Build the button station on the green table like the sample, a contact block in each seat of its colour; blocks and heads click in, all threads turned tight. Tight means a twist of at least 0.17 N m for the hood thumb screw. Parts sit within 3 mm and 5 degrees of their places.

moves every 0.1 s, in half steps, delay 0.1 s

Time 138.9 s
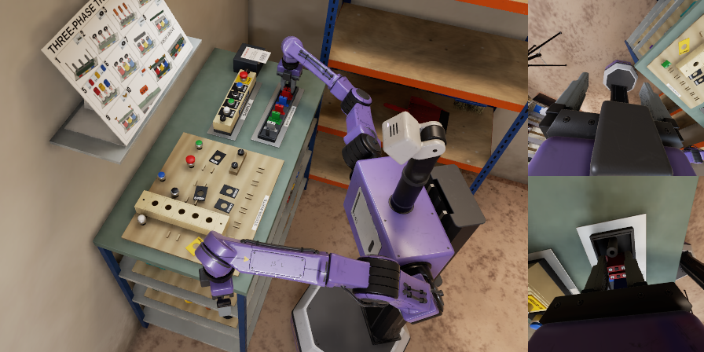C554 R531843613500600500594500466031e588804554 L477776361500600500483500599094e559729352

R500502500
hold
hold
hold
hold
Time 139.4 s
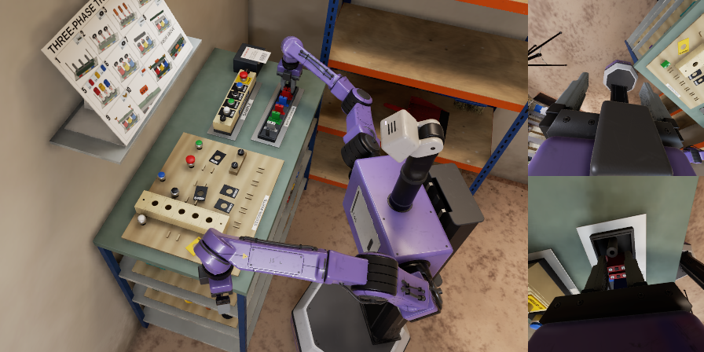C554 R531843613500600500594500466031e590804554 L476775362500600500483500599094e559729352

R500502500500500500517
hold
hold
hold
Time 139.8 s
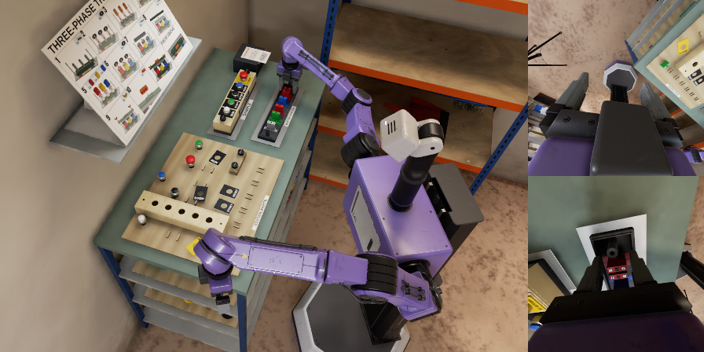C554 R531844613500600500594500466048e590804554 L476775363500600500483500599094e559729352

R499494498
R497472492
R493446481
R485426450
R475422416
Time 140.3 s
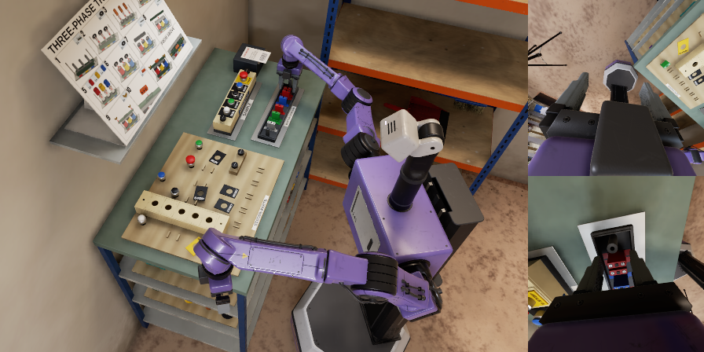C554 R531840612500600500594500466048e590803554 L476775363500600500483500599094e559729352

R464438379
R458460356e533484497
R455484340e527488497
R451498335e516488499
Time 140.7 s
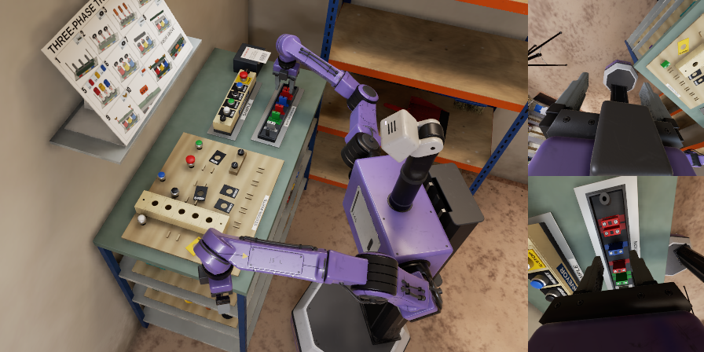C554 R525829595499600501594501466048e595799554 L476775363500600500483500599094e559729352

R453504334e503488501
R451506333
R452506332
R452508332
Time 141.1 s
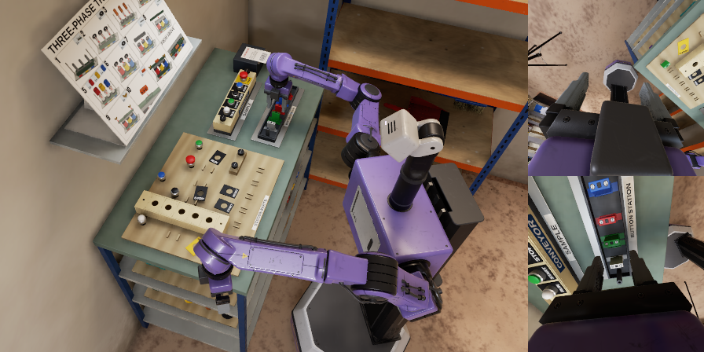C554 R517829568500600501594501466048e596798554 L476775363500600500483500599094e559729352

R451508333
R451508335
R451506335
R451506333
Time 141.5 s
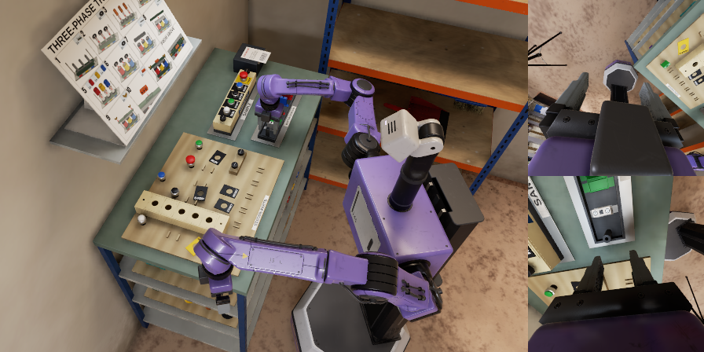C554 R508830540500600501594500466048e589793556 L476775363500600500483500599094e559729352

R451506333
R451506333
R451506333
R451506333
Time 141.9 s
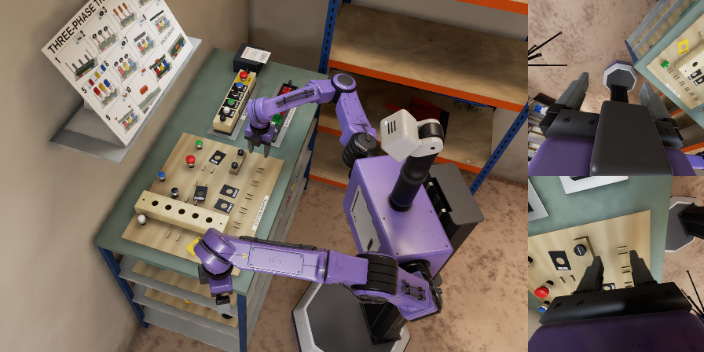C554 R500831513500600501594500466048e570788556 L476775363500600500483500599094e559729352

R452506332
R451506333
R451506333
R451506333e370476399
